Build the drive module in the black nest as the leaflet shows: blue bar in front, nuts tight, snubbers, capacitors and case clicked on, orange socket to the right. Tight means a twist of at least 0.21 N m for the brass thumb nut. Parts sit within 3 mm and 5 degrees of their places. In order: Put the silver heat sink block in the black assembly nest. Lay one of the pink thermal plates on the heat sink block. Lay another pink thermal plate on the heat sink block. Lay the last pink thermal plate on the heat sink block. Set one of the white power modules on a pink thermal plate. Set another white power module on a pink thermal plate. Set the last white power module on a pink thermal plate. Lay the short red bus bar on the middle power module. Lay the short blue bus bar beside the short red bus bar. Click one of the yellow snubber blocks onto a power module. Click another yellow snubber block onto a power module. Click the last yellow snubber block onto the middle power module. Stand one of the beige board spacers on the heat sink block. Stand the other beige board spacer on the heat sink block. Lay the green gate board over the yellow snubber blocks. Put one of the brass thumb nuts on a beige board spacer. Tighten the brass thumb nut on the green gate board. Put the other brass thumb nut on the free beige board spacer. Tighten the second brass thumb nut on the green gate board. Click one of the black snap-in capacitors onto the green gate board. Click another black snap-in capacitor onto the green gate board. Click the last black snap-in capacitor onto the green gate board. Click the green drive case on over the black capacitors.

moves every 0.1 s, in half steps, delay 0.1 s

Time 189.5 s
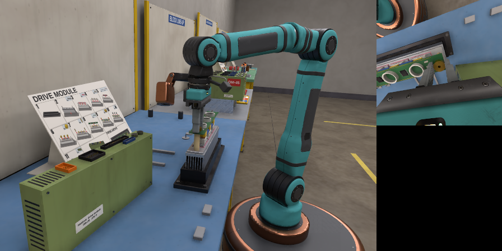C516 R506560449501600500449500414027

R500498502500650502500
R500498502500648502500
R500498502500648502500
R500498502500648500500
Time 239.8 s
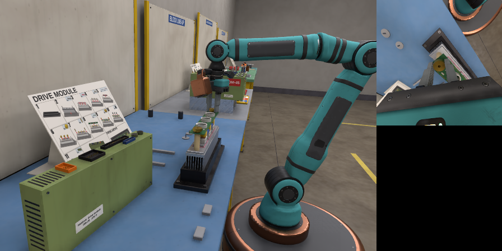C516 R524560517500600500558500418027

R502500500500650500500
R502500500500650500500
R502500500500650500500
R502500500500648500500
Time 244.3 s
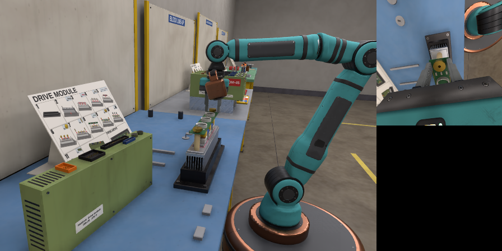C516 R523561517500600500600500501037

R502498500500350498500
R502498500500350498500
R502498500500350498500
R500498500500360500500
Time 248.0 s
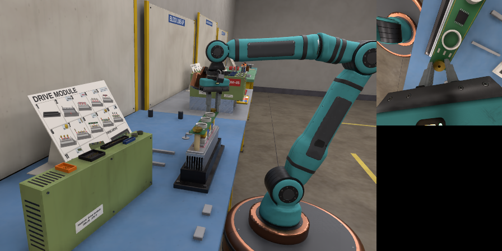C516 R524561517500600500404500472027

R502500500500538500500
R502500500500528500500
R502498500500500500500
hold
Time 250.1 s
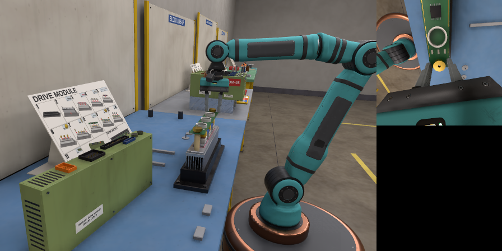C516 R524561517500600500400500509038

R500470506500500500512
R494454530
R487448559
R478460595
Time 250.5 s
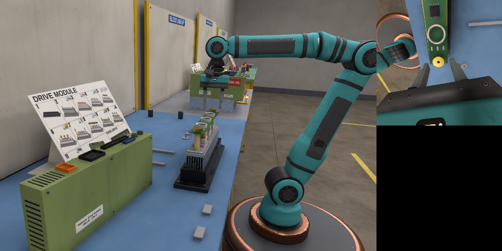C516 R523556520500600500400500509050

R473484619500498500500
R470504634
R468516640502498500500
R468520642
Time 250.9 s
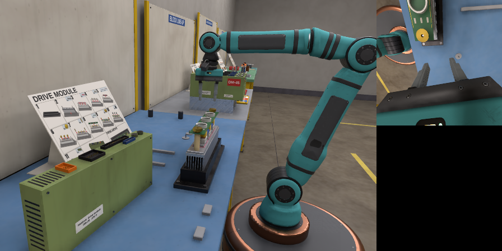C516 R518554541500600499400500508050

R468522640
R470522640502498500500
R470520640
R470520640
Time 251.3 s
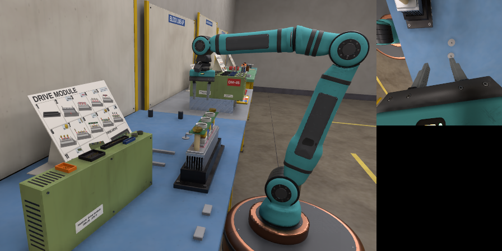C516 R512557563500600499400500507050

R470522640502498500500
R468522642
R468522640502496500500
R468520640
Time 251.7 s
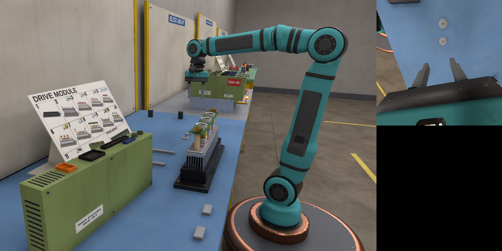C516 R507561586500600499400500506050

R468520640
R470522640502498500500
R468522640
R468522640
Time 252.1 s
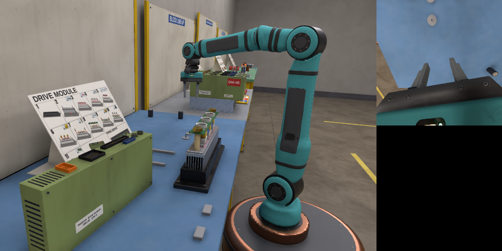C516 R502565608500600499400500505050

R468522638504498500500
R468526636
R468534632502498500500
R471548625
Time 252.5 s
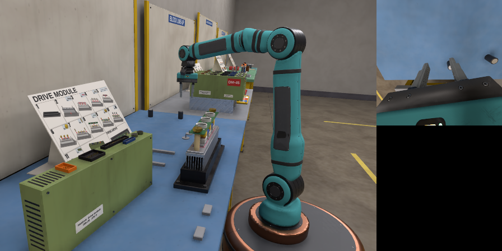C516 R496569630500600500400500504050

R474564611
R481572583502498502500
R489572553
R495560526
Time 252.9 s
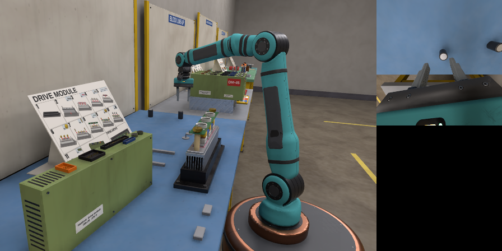C516 R492580646500600499400500503050

R497544510
hold
hold
R502500498
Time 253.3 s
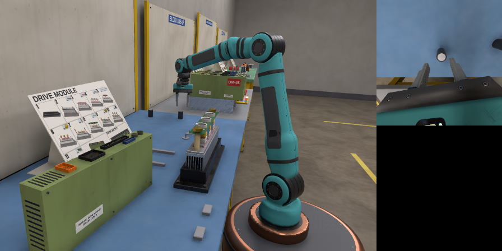C516 R492586647500600500400500503050

R502498498
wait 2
R494512496500498498500
R490528493
R488552493
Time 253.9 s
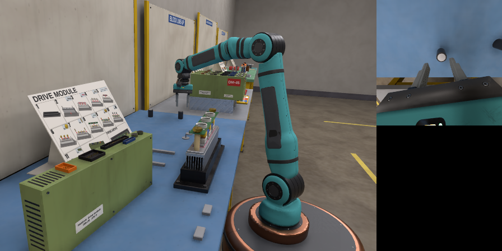C516 R491588647500600500400500502050

R492566494500498500500
R496562496
R500548496
R500524498
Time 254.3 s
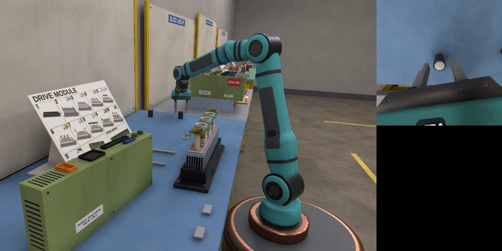C516 R490598647500600500400500501050

R502510498
hold
hold
R500498498500500500460
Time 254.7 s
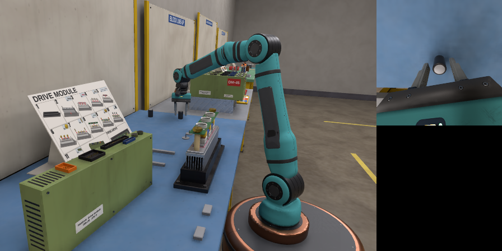C516 R490599647500600500400500501050

R500496498500500500460
R500496498500500500461
hold
hold
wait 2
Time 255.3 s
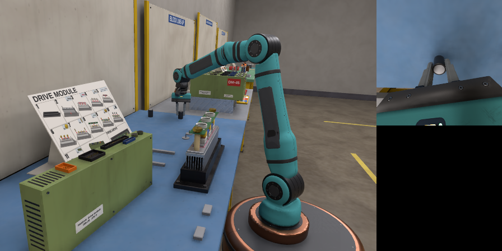C516 R490599647500600500400500501028

hold
R502496496
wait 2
R500480498
R502462496
R503428482
R508404464
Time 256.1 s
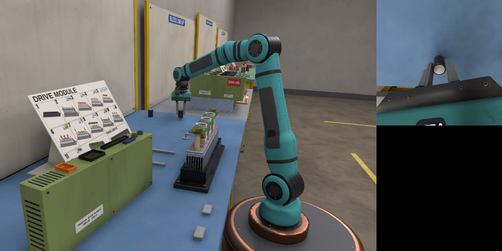C516 R490595646500600500400500501028

R514392433
R520398405
R525416381
R528432367
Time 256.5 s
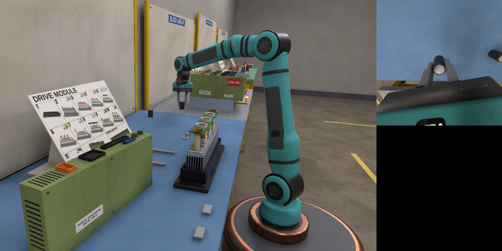C516 R492581636500600500400500501028

R530446360
R530454356
R531458354
R531458354
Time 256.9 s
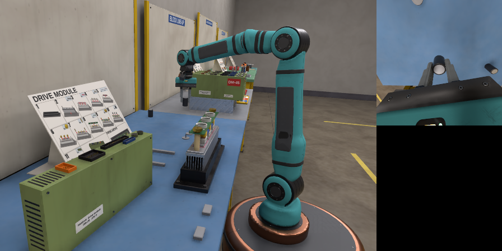C516 R497571611500600500400500501028

R530458356
R530458356
R531458354
R531458354
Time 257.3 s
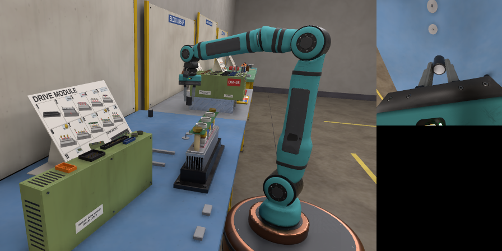C516 R502565588500600501400500501028

R531458354
R530458356
R530458356
R530458356
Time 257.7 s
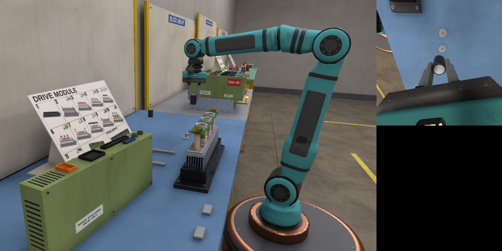C516 R507558565500600501400500501028

R533460354
R531460354
R530458356
R530458356
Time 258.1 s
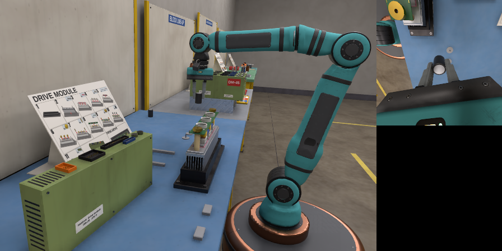C516 R511552542500600501400500501028

R530458356
R530460356
R530466356
R528478361
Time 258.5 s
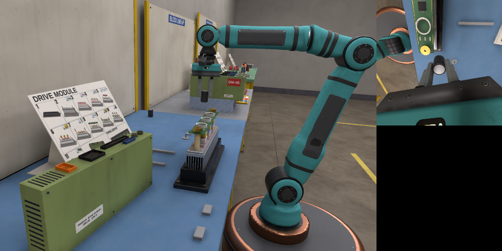C516 R516546519500600501400500501028

R525504385
R517530417
R511542453
R505540476
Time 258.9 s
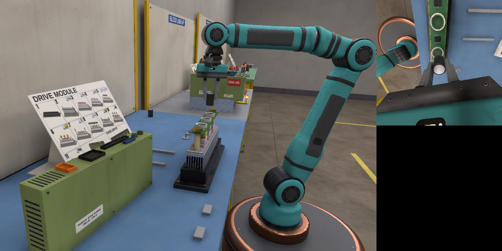C516 R519549504500600501400500501028

R502524492
hold
hold
hold
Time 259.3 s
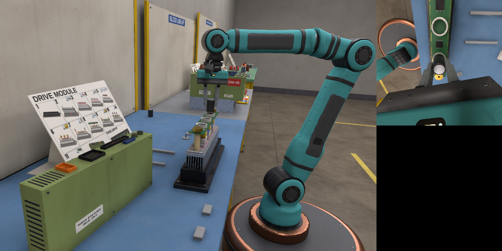C516 R519552503500600500400500501028

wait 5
R502500500
hold
hold
hold
R502504500
R504508502
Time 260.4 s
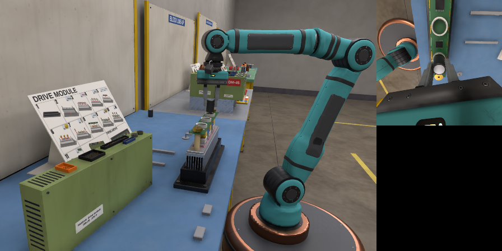C516 R519552503500600500400500501028

R504512502
R504514502
R502516500
R502516500
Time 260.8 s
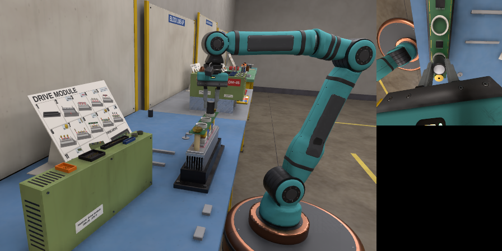C516 R520554503500600500400500501028

R502516500
R502512500
R502510500
R502508500
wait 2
R502498500
hold
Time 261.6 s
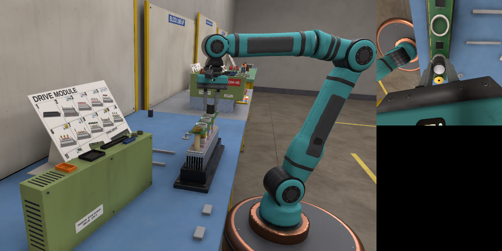C516 R520556503500600500400500501028

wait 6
R502498500500500500515
R502498500500500500514
hold
hold
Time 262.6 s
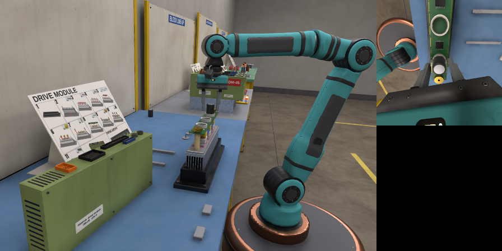C516 R520556503500600500400500501042

R502496500
R502488500
R500472502
R495438510500498500500
R489414525500496500508
R473414559500488500500
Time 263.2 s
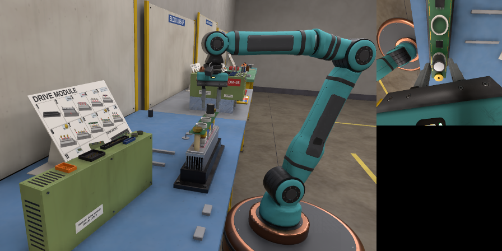C516 R519551504500600500400500501043

R457436592502480500500
R443470617502470500500
R436496629502464500500
R434514632500456500500
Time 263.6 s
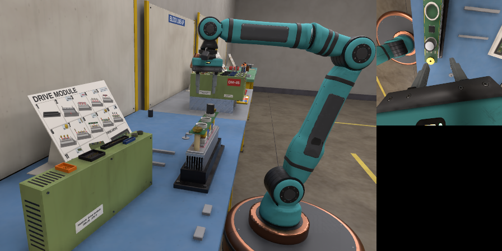C516 R512541517500600500401500489050

R436524633500452500500
R436528633502450502500
R436530633502450502500
R436530635502450502500
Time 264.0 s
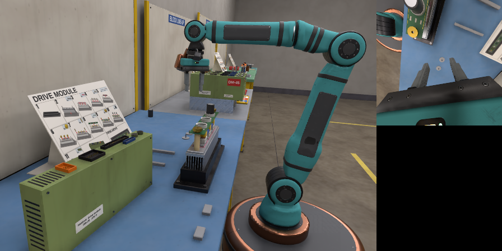C516 R501545538500600499407500464050

R436528635502450500500
R436530635502450500500
R436530633502448500500
R436530633502448502500
